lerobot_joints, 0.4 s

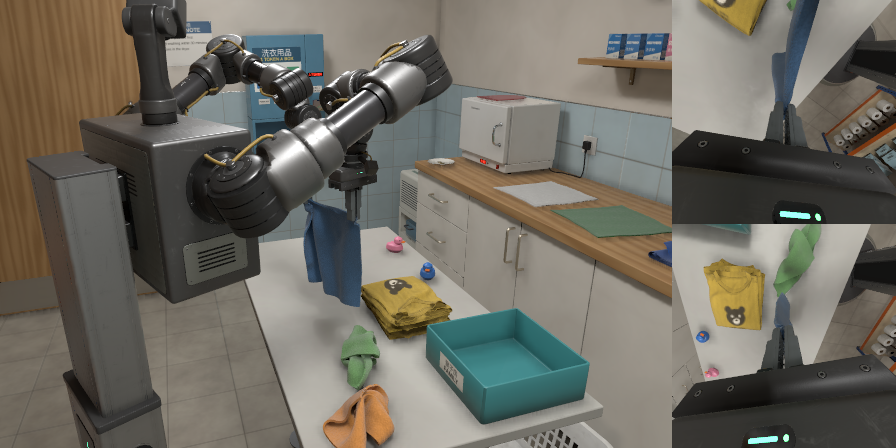R joints 117 10 -106 109 -71 22 99, 463 -66 1132, 1 0 -100, -100 1 -1, 4. L joints 120 17 -110 114 -69 22 96, 464 117 1132, 0 0 -100, -100 1 0, 4. Torso joints 817. Base. Camera -332 -938 1533, 61 72 -34, 76 -65 -2
{"right_j1.pos": 117.5, "right_j2.pos": 9.8, "right_j3.pos": -105.6, "right_j4.pos": 108.6, "right_j5.pos": -71.3, "right_j6.pos": 21.9, "right_j7.pos": 99.2, "right_grip.pos": 4, "left_j1.pos": 120.0, "left_j2.pos": 17.0, "left_j3.pos": -109.8, "left_j4.pos": 113.8, "left_j5.pos": -68.6, "left_j6.pos": 21.8, "left_j7.pos": 95.6, "left_grip.pos": 4, "t1.pos": 817.5, "forward.pos": 0.0, "left.pos": 0.0, "turn_left.pos": 0.0}

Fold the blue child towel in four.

{"right_j1.pos": 117.4, "right_j2.pos": 9.6, "right_j3.pos": -105.6, "right_j4.pos": 108.1, "right_j5.pos": -71.3, "right_j6.pos": 22.4, "right_j7.pos": 98.4, "right_grip.pos": 0, "left_j1.pos": 120.0, "left_j2.pos": 17.3, "left_j3.pos": -109.8, "left_j4.pos": 114.2, "left_j5.pos": -68.8, "left_j6.pos": 21.7, "left_j7.pos": 96.1, "left_grip.pos": 0, "t1.pos": 817.5, "forward.pos": 4.6, "left.pos": 0.4, "turn_left.pos": 10.2}
